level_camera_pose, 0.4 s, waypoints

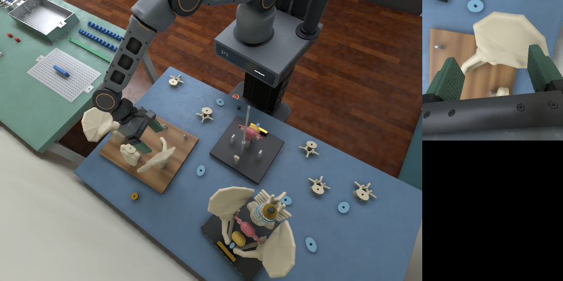R -247 637 295, 45 82 -36, -23 -28 -93, 86. Base. Camera 868, -7 91 41, 100 7 0
R438659324545582464477472407086 B500500500

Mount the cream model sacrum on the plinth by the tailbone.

R418670325529571436418484445086
